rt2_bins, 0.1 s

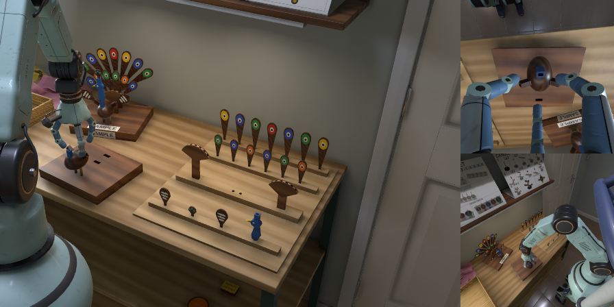R 404 227 133, 0 1 -100, 57 82 1, 68, tips 0 -42 147, 37 21 147, -36 21 147. Base. Camera -460 -699 919, 74 37 -56, 47 -88 3

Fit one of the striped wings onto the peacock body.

0 128 128 129 128 128 128 147 128 133 128 123 126 128 132 125 128 128 128 128
